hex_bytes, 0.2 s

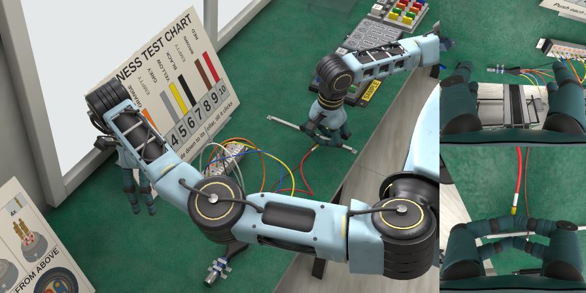R 274 1083 1122, 1 100 3, -79 -1 61, 0, tips 19 -4 108, 19 5 109, -19 5 109, -19 -5 109. L -114 948 857, 34 94 -4, 33 -8 94, 112, tips 19 66 131, 19 -66 131, -19 -66 131, -19 66 131. Base. Camera 1121, 1 70 71, 100 -1 0

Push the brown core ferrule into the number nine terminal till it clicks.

8607BD91C800800800FFF80080A7F48007F67E98007F27F38008017F3800800800800800800000800800800800800800800800800800800800800800800
